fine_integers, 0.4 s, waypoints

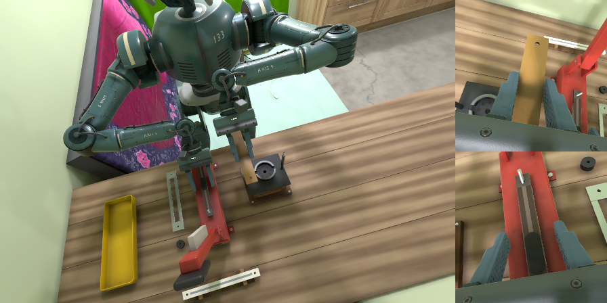R 449 -127 89, 72 -1 -69, -1 -100 1, 54. L 478 24 259, 75 -1 -66, -1 -100 -1, 30. Base. Camera 782 -27 803, -52 2 -85, 25 96 -13
44869,-12728,8929,28765,-120,12307,5433,47794,2441,25943,28580,-227,13018,2983,0,0,0

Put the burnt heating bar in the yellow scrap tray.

44874,-12699,8338,28774,-104,12326,5433,47795,2420,25925,28578,-230,13007,2150,-15,13,0
